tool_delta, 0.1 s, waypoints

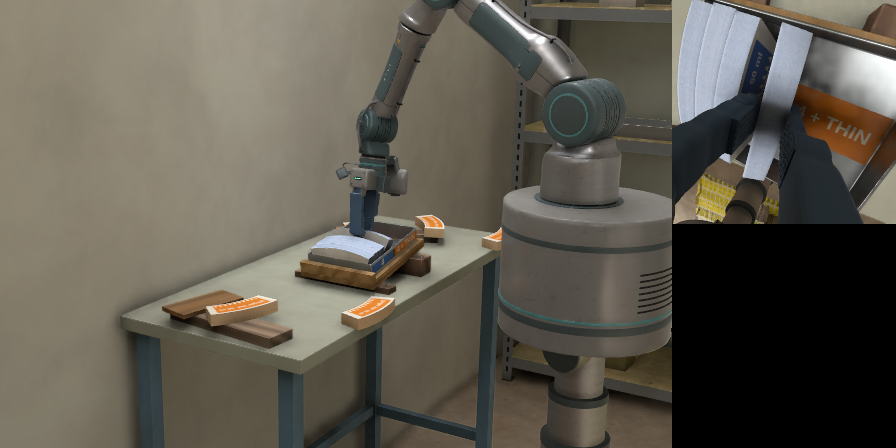R 70 603 2260, -11 98 -17, 52 20 83, 23. Camera 704, 0 25 97, 100 -1 0

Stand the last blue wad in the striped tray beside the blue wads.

R500500500500500500505
